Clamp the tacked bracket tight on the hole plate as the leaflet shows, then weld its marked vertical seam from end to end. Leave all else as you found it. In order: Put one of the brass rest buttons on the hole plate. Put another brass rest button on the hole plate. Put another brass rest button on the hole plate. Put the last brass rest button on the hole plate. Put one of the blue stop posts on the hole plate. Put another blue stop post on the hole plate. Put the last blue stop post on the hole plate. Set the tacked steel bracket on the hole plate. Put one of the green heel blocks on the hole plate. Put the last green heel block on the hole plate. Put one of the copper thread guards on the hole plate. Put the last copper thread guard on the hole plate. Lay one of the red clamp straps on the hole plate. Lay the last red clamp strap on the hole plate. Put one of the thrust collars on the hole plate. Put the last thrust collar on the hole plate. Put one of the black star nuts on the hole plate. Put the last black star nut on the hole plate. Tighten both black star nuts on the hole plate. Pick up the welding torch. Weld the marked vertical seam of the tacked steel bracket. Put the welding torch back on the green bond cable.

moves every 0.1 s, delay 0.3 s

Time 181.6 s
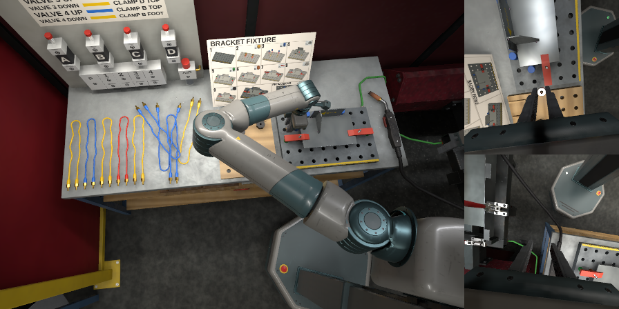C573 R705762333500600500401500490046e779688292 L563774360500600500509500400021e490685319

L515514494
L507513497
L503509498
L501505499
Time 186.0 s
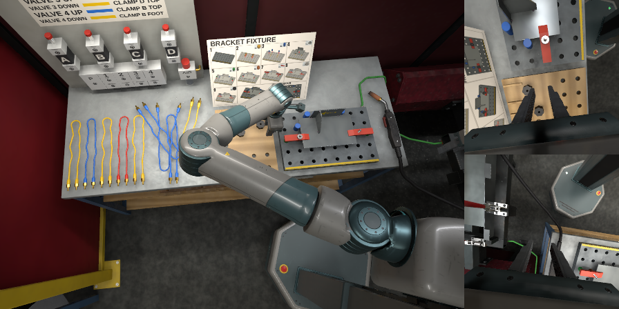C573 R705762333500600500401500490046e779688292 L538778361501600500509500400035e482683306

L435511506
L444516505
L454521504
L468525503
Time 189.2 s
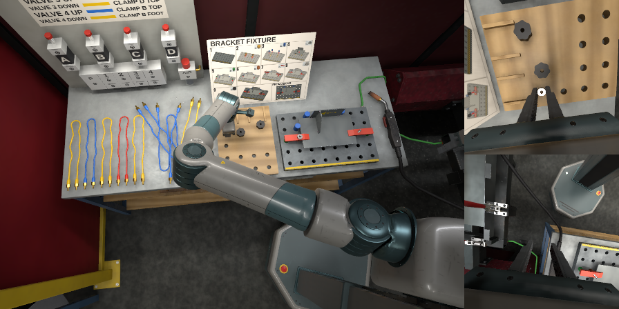C573 R705762333500600500401500490046e779688292 L500799366500600500509500400021e478684298

L503470499
L509455499
L516447499
L526446499
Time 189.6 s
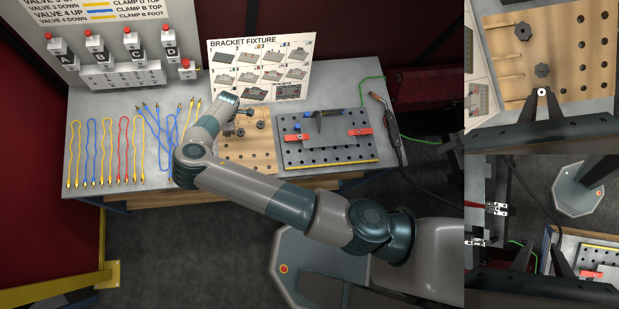C573 R705762333500600500401500490046e779688292 L500797366500600500509500400021e478684297

L536451498
L548459498
L557467497
L566477497e509501527
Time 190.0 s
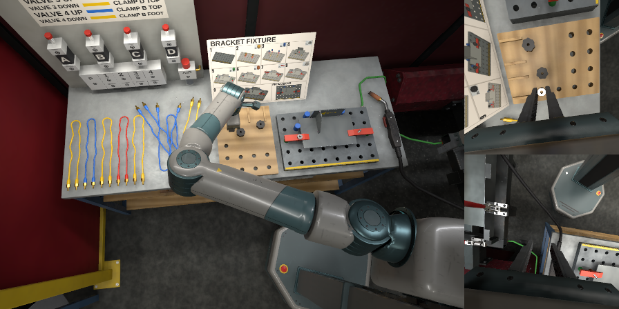C573 R705762333500600500401500490046e779688292 L505781366500600500509500400021e476681293

L572485497e514503536
L575491497500500500500e518503542
L576495497
L576497497
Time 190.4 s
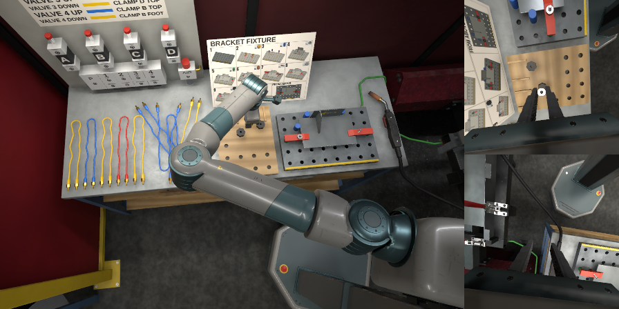C573 R705762333500600500401500490046e779688292 L526771365500600500509500400021e478680299

L577498497
L577499497
L577499497
L577499497e543506555
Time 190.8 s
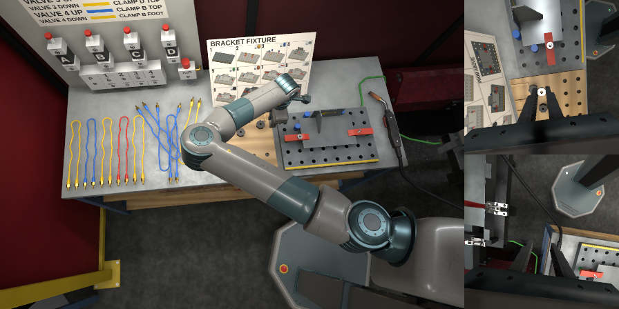C573 R705762333500600500401500490046e779688292 L547770365500600500509500400021e483682309

L577498497
L576498496
L576498497
L576499496
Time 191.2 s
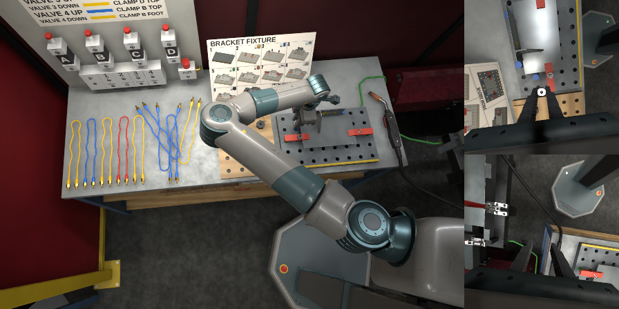C573 R705762333500600500401500490046e779688292 L574770364500600500509500400021e498685330

L577499497
L577500497e566507543
L576501497
L575502497
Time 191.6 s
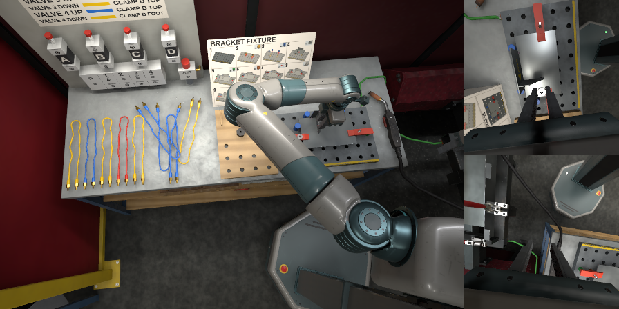C573 R705762333500600500401500490046e779688292 L597770363500600500509500400021e516688345

L571504497
L564508497
L555512497
L541516497
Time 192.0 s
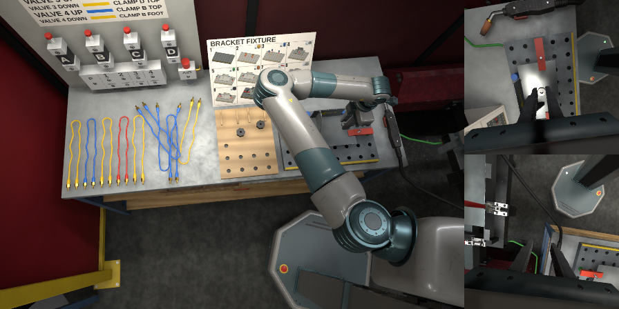C573 R705762333500600500401500490046e779688292 L618771363500600499509499400021e532689354

L528519498
L515519499
L507516499
L502511499
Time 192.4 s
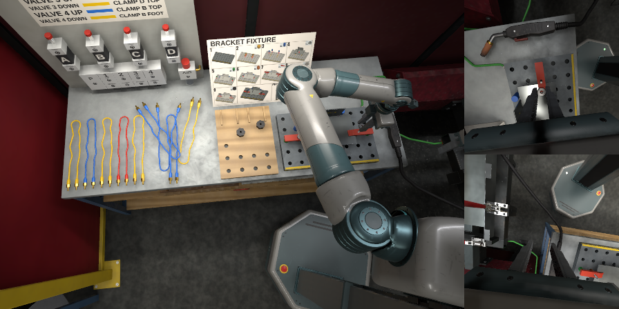C573 R705762333500600500401500490046e779688292 L635775362499600499509499400021e550693360

L500506499
hold
hold
hold
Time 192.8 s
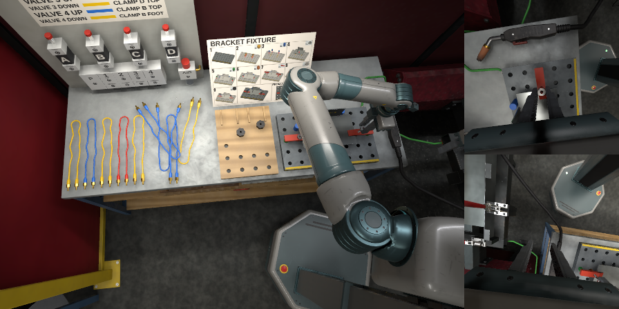C573 R705762333500600500401500490046e779688292 L638780362500600500509500400021e554697361

hold
hold
hold
L498500499
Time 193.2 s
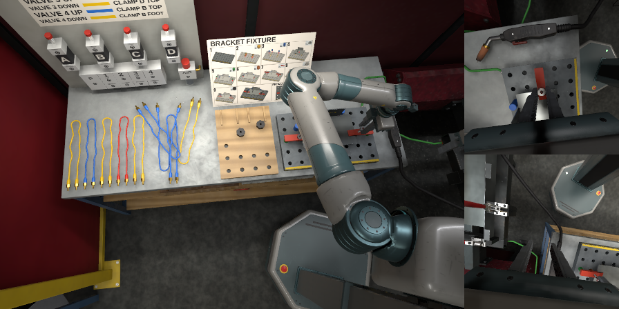C573 R705762333500600500401500490046e779688292 L638780362500600500509500400021e554698361

hold
hold
hold
hold
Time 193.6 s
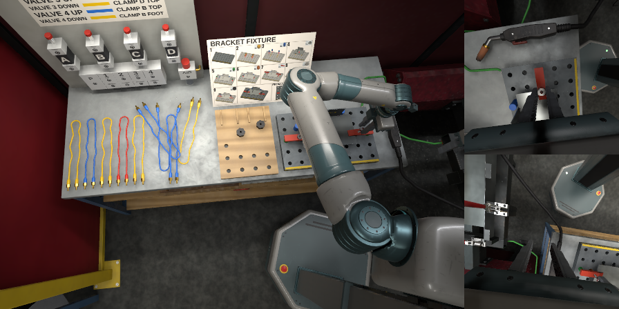C573 R705762333500600500401500490046e779688292 L638781362500600500509500400021e554698361

L499503499
L498508499
L498513499e501506499
L498515499501500500500e503507499
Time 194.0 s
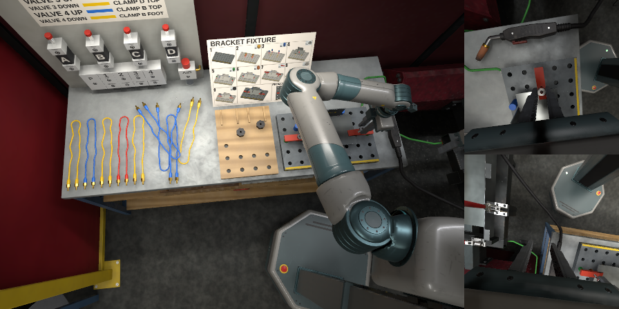C573 R705762333500600500401500490046e779688292 L637781362500600500509500400021e554698361

L499516499e503507499
L499515499
L499510499
hold
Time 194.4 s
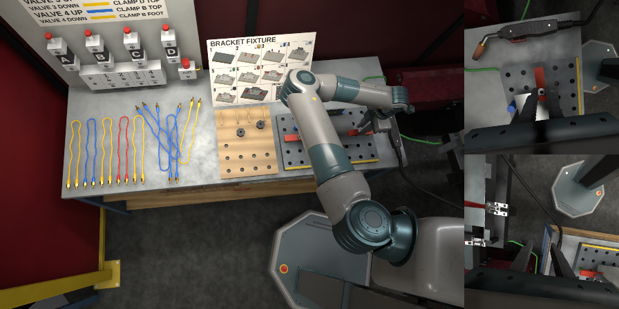C573 R705762333500600500401500490046e779688292 L637785362500600500509500400021e554700360

hold
L499501499
hold
hold
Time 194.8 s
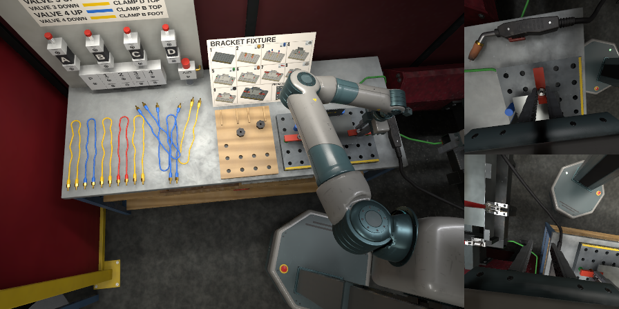C573 R705762333500600500401500490046e779688292 L637788362500600500509500400021e554701360

L499501499500500500514
L499501499500500500510
hold
hold
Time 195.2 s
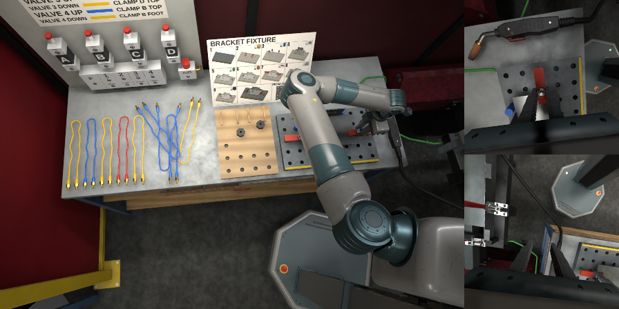C573 R705762333500600500401500490046e779688292 L637788362500600500509500400035e554701360

L500492499
L499480499
L496469500
L489461500
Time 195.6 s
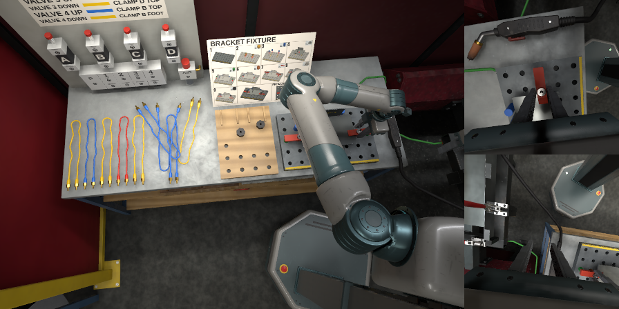C573 R705762333500600500401500490046e779688292 L637788362500600500509500400031e554701360

L476460501500500500503
L461463503
L445470505
L434478506
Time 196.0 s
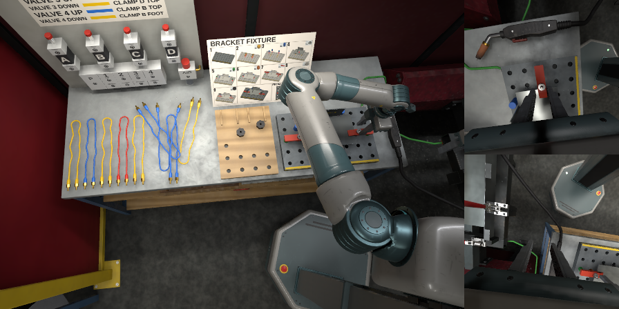C573 R705762333500600500401500490046e779688292 L635779362500600501509501400032e553697360

L428486507499500500504e434484473
L425492507
L424495507
L424497507
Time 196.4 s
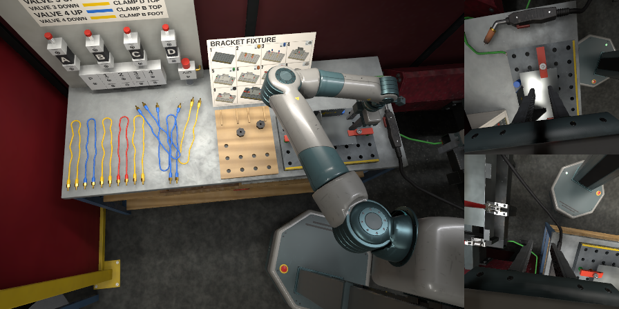C573 R705762333500600500401500490046e779688292 L619770364500600501509501400038e538690357

L423498507500500501504
L423499507
L423499507e451491456
L424500507e454490455
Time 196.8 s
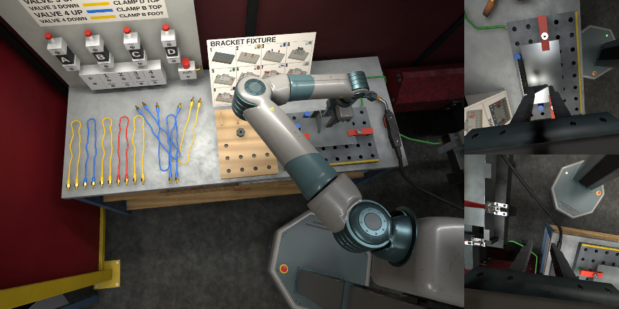C573 R705762333500600500401500490046e779688292 L595769367501600500509500400042e517687346

L424501507500500500504
L424504507
L426509507
L430515507
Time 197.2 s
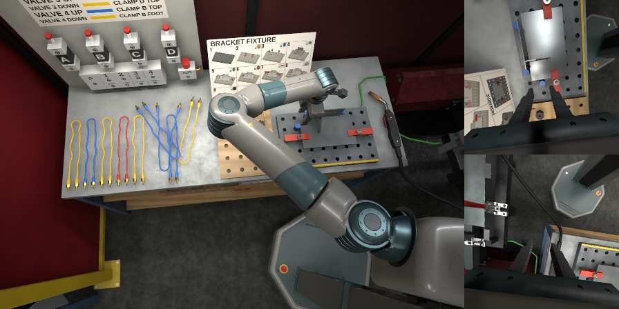C573 R705762333500600500401500490046e779688292 L571769370500600500509500400046e500684332

L438524506500500501503
L449531505
L463536503
L477536501501500501500
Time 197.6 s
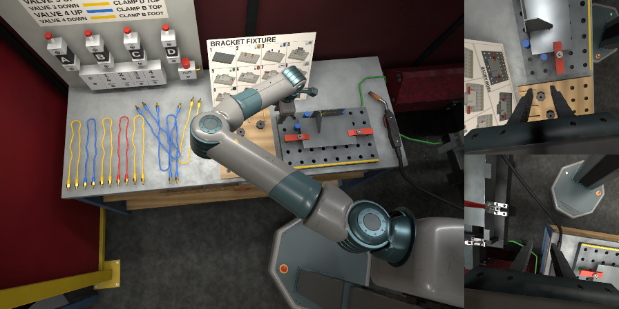C573 R705762333500600500401500490046e779688292 L548772372501600500509500400049e488683318

L488532500
L495524499
L499515499
hold
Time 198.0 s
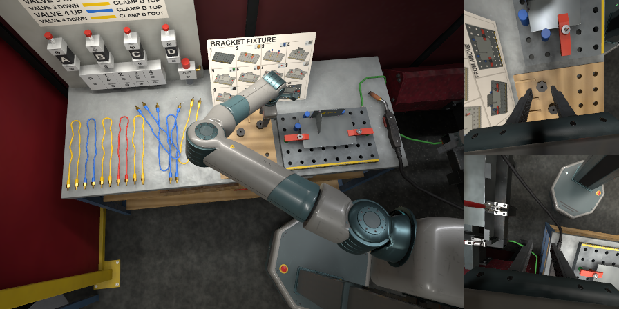C573 R705762333500600500401500490046e779688292 L536785374500600500509500400049e486686313

hold
hold
hold
hold
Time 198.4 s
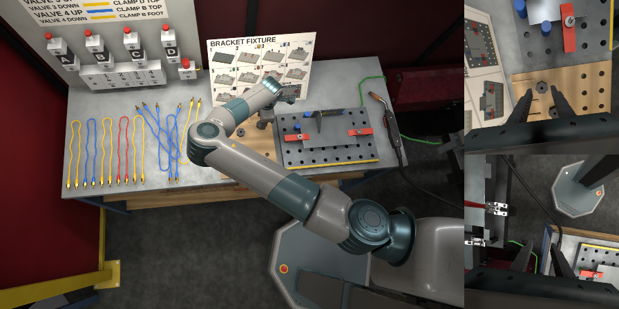C573 R705762333500600500401500490046e779688292 L536789374500600500509500400049e486687313

hold
L501499499
L502498500
hold
